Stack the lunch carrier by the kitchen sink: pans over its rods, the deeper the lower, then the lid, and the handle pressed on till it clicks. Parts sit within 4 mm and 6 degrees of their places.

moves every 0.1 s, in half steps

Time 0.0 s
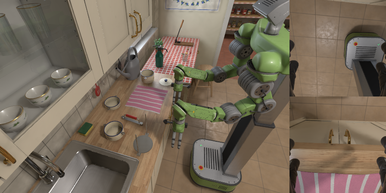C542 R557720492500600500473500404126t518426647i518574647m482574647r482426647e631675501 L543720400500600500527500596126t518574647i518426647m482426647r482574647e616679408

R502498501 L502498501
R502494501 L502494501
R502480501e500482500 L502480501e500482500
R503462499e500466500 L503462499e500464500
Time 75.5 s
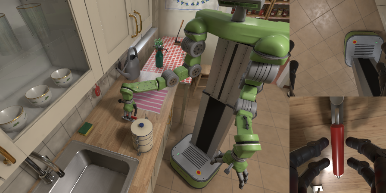C542 R467723448500600500544500590023t519480646i518519647m482522646r482479647e538662477 L593705337500600500436500577126t518574647i518426647m482426647r482574647e629664401

Rt500505500i500494500m500496500r500505500
Rt500505500i500494500m500496501r500505500
Rt499500500i500499499m500496500r500505500
Rt500499500m500495500r500501500
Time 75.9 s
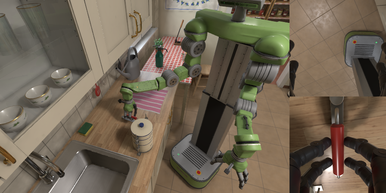C542 R467723448500600500544500590017t519484647i518517648m482518647r482484647e538662477 L593705337500600500436500577126t518574647i518426647m482426647r482574647e629664401

Ri500499499m500495500
Rt500508498i500488496m500490497r500512496
Rt500523489i500468483m500471484r500533482
Rt500534479i500454467m500456468r500548466
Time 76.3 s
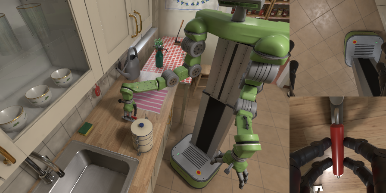C542 R467723448500600500544500590014t518485646i518515646m482515647r482485647e538662477 L593705337500600500436500577126t518574647i518426647m482426647r482574647e629664401

Rt500536475i500450460m500452461r500550459
R502496501t500535477i500451461m500452462r500549461
R502478501
R501458498501502503500
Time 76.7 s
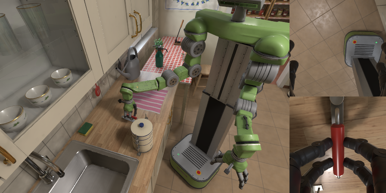C542 R467722448500600500543500590012t519487645i518515646m482515646r482487646e538662477 L593705337500600500436500577126t518574647i518426647m482426647r482574647e629664401

R494444490502512505500
R488440477503522506500
R482440467505528507500
R480444461507532508500
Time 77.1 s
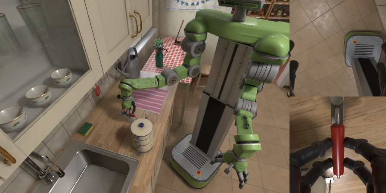C542 R464710444496600502555500584012t519487645i518515646m482515646r482487646e536657475 L593705337500600500436500577126t518574647i518426647m482426647r482574647e629664401

R478448458508536509500
R478450458508538509500
R483452456508536509500
R486450455507536508500
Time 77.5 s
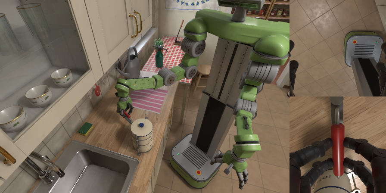C542 R459700435491599510575500567012t519487645i518515646m482515646r482487646e531652467 L593705337500600500436500577126t518574647i518426647m482426647r482574647e629664402

R493448452506538506500
R497448448504538505500
R505448443502538501500
R510448441498538499500
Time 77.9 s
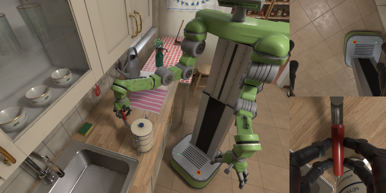C542 R458692426491598516588500547012t519487645i518515646m482515646r482487646e525643458 L593705337500600500436500577126t518574647i518426647m482426647r482574647e629664402

R517448438496538500500
R524448438494536499500
R531448437492536498500
R536448436489536499500
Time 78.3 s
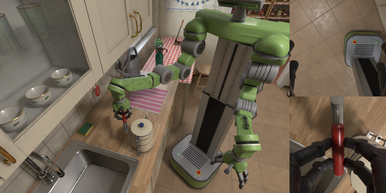C542 R462680411497599514598500518012t519487645i518515646m482515646r482487646e523635450 L593705337500600500436500577126t518574647i518426647m482426647r482574647e629664402

R540450438487538499500
R543452444487536499500
R544454454488534500500
R547458467491532500500
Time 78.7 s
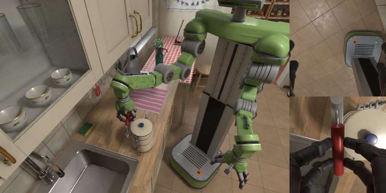C542 R470672400500600507600500495012t519487645i518515646m482515646r482487646e525631446 L593705337500600500436500577126t518574647i518426647m482426647r482574647e629664402

R550466480491528500500
R553474496493526501500
R554482510496522500500
R551488520497518501500
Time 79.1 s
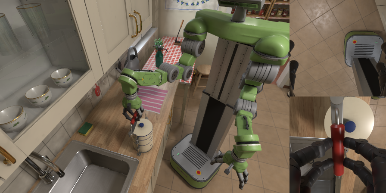C542 R481665396500600501596501473012t519487645i518515646m482515646r482487646e532630448 L593705337500600500436500577126t518574647i518426647m482426647r482574647e629664402

R544498520498514499500
R532508516498510499500
R517514510
R506516506
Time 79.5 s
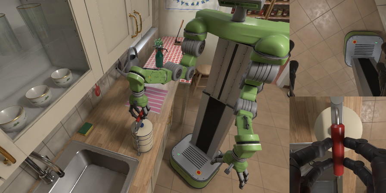C542 R488666399499600499594500466012t519487645i518515646m482515646r482487646e537632452 L593705337500600500436500577126t518574647i518426647m482426647r482574647e629664402

R501510503
R501502503501500498500
hold
hold
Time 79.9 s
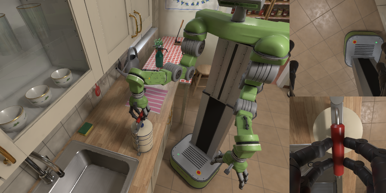C542 R488667399500600500594500466012t519487645i518515646m482515646r482487646e537633452 L593705337500600500436500577126t518574647i518426647m482426647r482574647e629664402

Rt500534478i500450460r500548462
hold
R500500504
hold
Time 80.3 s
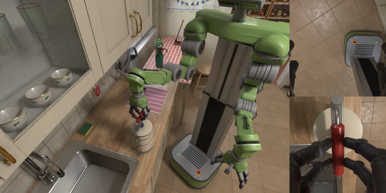C542 R488668399500600500594500466012t519487645i518515646m482514646r482487646e537633452 L593705337500600500436500577126t518574647i518426647m482426647r482574647e629664402

hold
hold
R502500504
R502502504499500497500
R501504503
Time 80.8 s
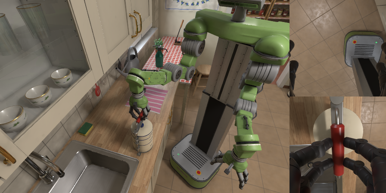C542 R488668399501600500594499466012t519487645i518515646m482514646r482487646e537633452 L593705337500600500436500577126t518574647i518426647m482426647r482574647e629664402

hold
R501504503
R502506504
R502510504
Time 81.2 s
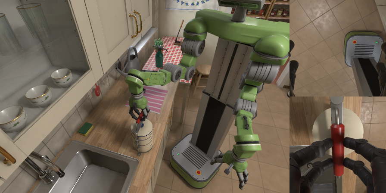C542 R488669399502600500594498466012t519487645i518515646m482514646r482487646e536634452 L593705337500600500436500577126t518574647i518426647m482426647r482574647e629664402

R501510503
Re500500500 Le499502497
hold
R503498502
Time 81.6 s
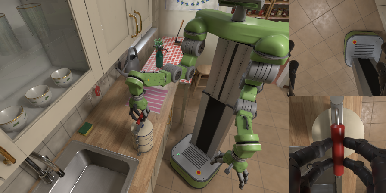C542 R488671399502600500594498466012t519487645i518515646m482514646r482486646e537635453 L593705337500600500436500577126t518574647i518426647m482426647r482574647e629664402

hold
hold
hold
R501508503
R501518503
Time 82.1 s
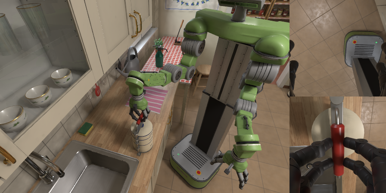C542 R488672399502600500594498466012t519487645i518515646m482514646r482487646e537635453 L593705337500600500436500577126t518574647i518426647m482426647r482574647e629664402

R502524504e499518502
R502524504e499514502
R502530504e499516502
R501536503t500535477i500451462m500453463e499518502
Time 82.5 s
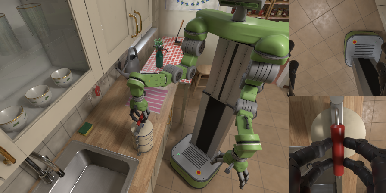C542 R488674399500600499594499466012t519487645i518515646m482514646r482486646e537637453 L594705337500600500436500577126t518574647i518426647m482426647r482574647e629664401

R501536503e499518502
Re501520503
hold
hold
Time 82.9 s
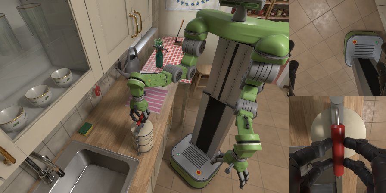C542 R488674399500600499594499466012t519487645i518515646m482515645r482487646e537637453 L594705337500600500436500577126t518574647i518426647m482426647r482574647e629664401

R501522503
R501508503
R501500503
R501492503
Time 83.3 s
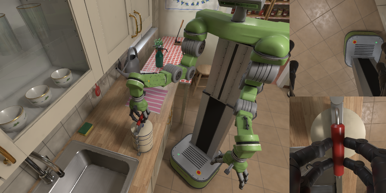C542 R488673399502600500594498466012t519487645i518515646m482515646r482487646e537635453 L593705336500600500436500577126t518574647i518426647m482426647r482574647e629664401

hold
R502492504
hold
hold
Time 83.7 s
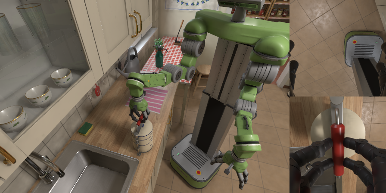C542 R488673399502600500594498466012t519487645i518515646m482514646r482487646e537635453 L593705336500600500436500577126t518574647i518426647m482426647r482574647e629664401

R501496503t500527484i500459474m500461475r500540474
R501498503t500510496i500484494m500485494r500515494
Rt500499500i500500501m500500501r500500501
Rt500499500i500501500m500501500r500499500
Rt500499499i500501499m500501499r500499499
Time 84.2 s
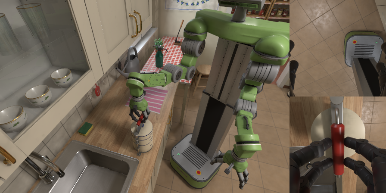C542 R488673399501600499594498466017t519484646i518517647m482517647r482484647e537635453 L593705337500600500436500577126t518574647i518426647m482426647r482574647e629664401

R501498503t500498500i500501499m500501499r500499499
R503482502t500494500i500505499m500505499r500494499
R507464499497500501500t500488501i500512500m500512500r500487500
R520460489492502502500t500484501i500516500m500516500r500483500
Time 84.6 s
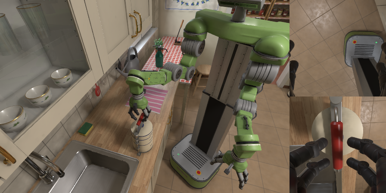C542 R488669399501600498594498466033t519475646i518525646m482525646r482476646e537633453 L593705337500600500436500577126t518574647i518426647m482426647r482574647e629664401

R538466473485502506500t500482501i500518501m500518501r500481501
R563478458481502510500t500481500i500518500m500518500r500481500
R580492449479502509500t500481500i500518500m500518500r500481500
R591512453485504506500t500482500i500518500m500518500r500482500
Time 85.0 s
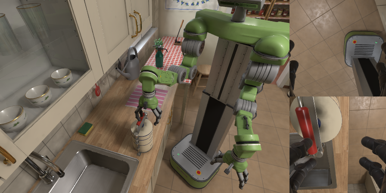C542 R501665389495599485593499464079t519452647i518547647m482546647r482453647e544638453 L593705337500600500436500577126t518574647i518426647m482426647r482574647e629664401

R591526464495504502500t500487500i500514500m500514500r500486500
R583530476500504500500
R566528485503502499500
R548522493504502498500
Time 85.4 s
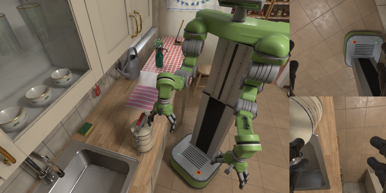C542 R517671384494599486593501462099t519442647i518557647m482557647r482443647e552646453 L593705336500600500436500577126t518574647i518426647m482426647r482574647e629664401

R530514496504500498500m500501500
R514506499
R506502501
hold
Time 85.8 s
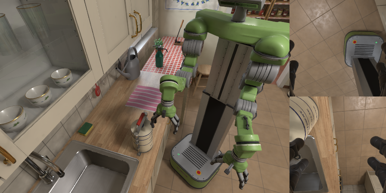C542 R520673383494599487592500462100t519442647i518557647m482558647r482442647e554647452 L593705337500600500436500577126t518574647i518426647m482426647r482574647e629664401

hold
hold
hold
hold
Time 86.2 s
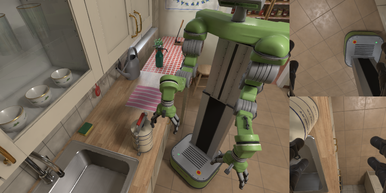C542 R520673383495599487593500462100t519442647i518557647m482558647r482442647e554647452 L593705337500600500436500577126t518574647i518426647m482426647r482574647e629664401

hold
hold
hold
hold
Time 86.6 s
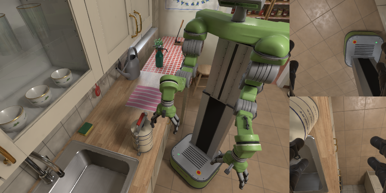C542 R520673383495599487593500462100t519442647i518557647m482558647r482442647e554647452 L593705337500600500436500577126t518574647i518426647m482426647r482574647e629664401

done
